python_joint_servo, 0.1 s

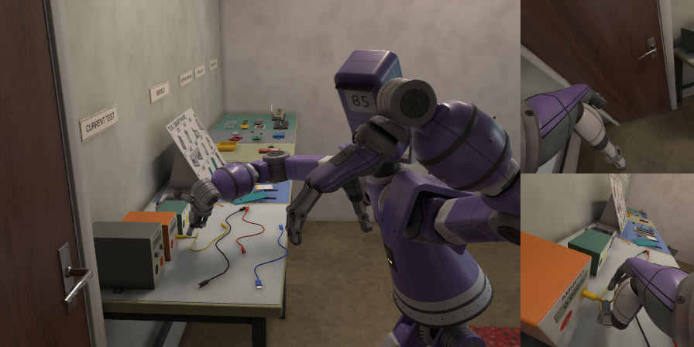R joints 102 54 -86 89 -133 104 -36, 559 -407 993, 33 -9 -94, -26 -96 0, 11, tips 18 28 107, 17 66 108, 6 43 74, -10 41 66. L joints 39 112 23 88 111 -92 7, 368 455 1353, 0 0 -100, -100 0 0, 96, tips 15 12 123, 21 -106 124, 4 -106 125, -13 -107 122. Torso joints 463. Base. Camera 599 1145 1667, -17 -94 -29, -98 18 -2
right.servo_j([1.780, 0.942, -1.496, 1.559, -2.328, 1.812, -0.628])
right.gripper.move(0.011)
right.move_thumb(0.018, 0.028, 0.107)
right.move_index(0.017, 0.066, 0.108)
right.move_middle(0.006, 0.043, 0.074)
right.move_ring(-0.010, 0.041, 0.066)
left.servo_j([0.675, 1.954, 0.404, 1.540, 1.929, -1.602, 0.119])
left.gripper.move(0.096)
left.move_thumb(0.015, 0.012, 0.123)
left.move_index(0.021, -0.106, 0.124)
left.move_middle(0.004, -0.106, 0.125)
left.move_ring(-0.013, -0.107, 0.122)
torso.move(0.463)
base.move(0.000, 0.000, 0.000)

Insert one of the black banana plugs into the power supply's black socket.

right.servo_j([1.781, 0.948, -1.497, 1.587, -2.330, 1.812, -0.632])
right.gripper.move(0.012)
right.move_thumb(0.018, 0.027, 0.107)
